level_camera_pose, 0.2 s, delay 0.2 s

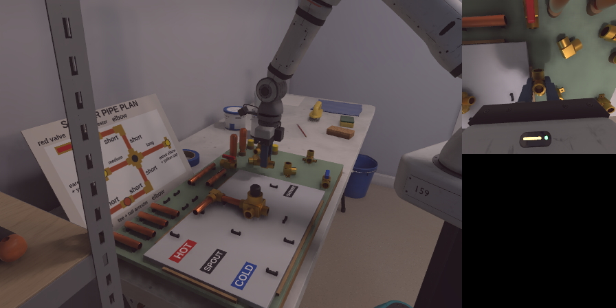R 119 419 899, 0 100 0, 42 0 91, 23. Base. Camera 509, 1 40 91, 100 -3 0
R530605475500600500542500591023 B500500500

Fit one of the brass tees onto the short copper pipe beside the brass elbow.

R513599452500600500494500600001
